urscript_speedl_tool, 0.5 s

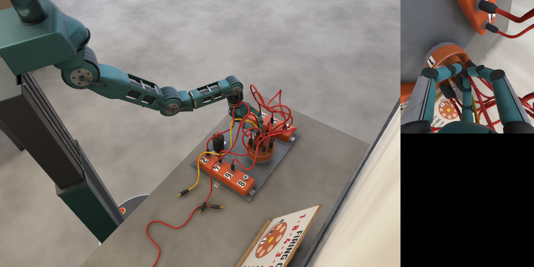R 174 1031 868, 66 69 -30, 63 -73 -27, 14, tips 0 -22 152, 9 5 149, -12 7 150. Base. Camera 1180, -6 77 64, 100 8 0

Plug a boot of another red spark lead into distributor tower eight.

speedl(in_tool([0.000, 0.005, -0.006, 0.00, 0.00, 0.00]), a=5)
rq_move(255)
set_thumb([0.000, 0.000, 0.000])
set_index([0.000, 0.000, 0.000])
set_middle([0.000, 0.000, 0.000])
set_base([0.000, 0.000, 0.002])
